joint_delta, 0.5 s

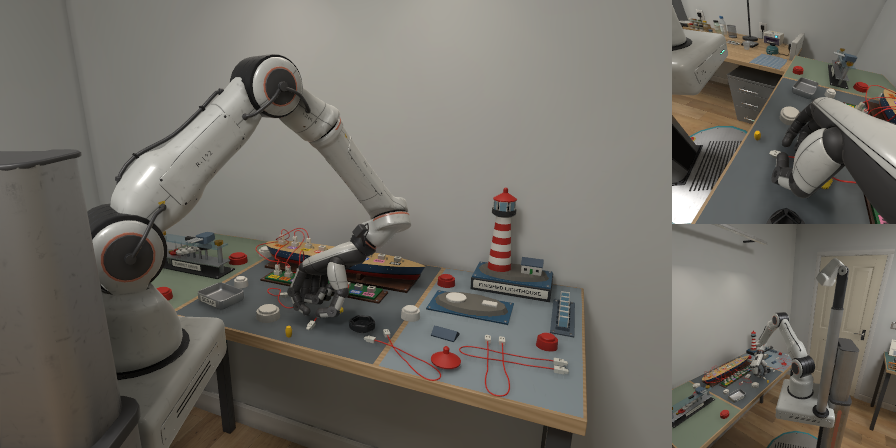R joints 47 44 96 -127 -95 90, 378 -242 19, -41 16 -90, 38 93 -1, 3, tips 25 49 154, 25 85 157, 9 62 105, -14 57 94, -30 56 85. Torso joints 554. Base. Camera -574 -410 534, 95 11 -29, 11 -99 -2

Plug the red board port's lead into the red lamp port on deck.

R531450591497623364499t500500500i500500500m500500500r500500500l500500499 B500500500
